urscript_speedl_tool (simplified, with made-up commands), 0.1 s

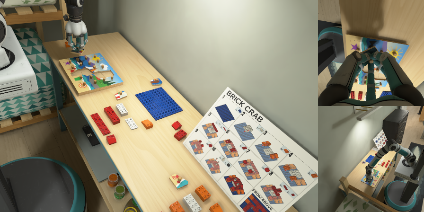R -316 693 1141, 0 100 0, 98 0 -18, 8, tips 0 -11 146, 10 -3 146, 7 10 146, -8 11 146, -12 -4 146. Base. Camera 792, 11 67 74, 99 -16 0

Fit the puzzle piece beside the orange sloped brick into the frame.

speedl(in_tool([-0.102, 0.257, -0.003, -0.02, 0.00, 0.98]), a=5)
rq_move(255)
set_thumb([0.000, 0.000, 0.000])
set_index([0.000, 0.000, 0.000])
set_middle([0.000, 0.000, 0.000])
set_ring([0.000, 0.000, 0.000])
set_little([0.000, 0.000, 0.000])
set_base([0.000, 0.000, 0.00])
